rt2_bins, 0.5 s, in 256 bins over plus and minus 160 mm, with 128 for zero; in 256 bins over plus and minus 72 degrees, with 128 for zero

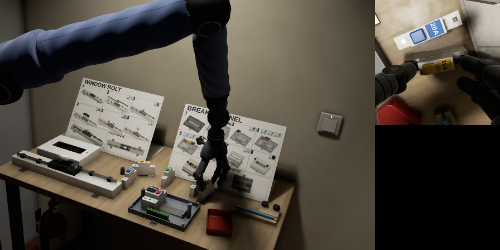R 248 -889 67, 1 0 -100, 56 -83 1, 55, tips 0 -39 177, 15 38 178, -15 38 178. Base. Camera -966 -582 829, 90 -15 -40, -12 -99 9

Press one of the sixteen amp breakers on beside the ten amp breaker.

0 128 128 128 128 128 128 200 128 138 127 128 119 127 128 118 127 128 128 128
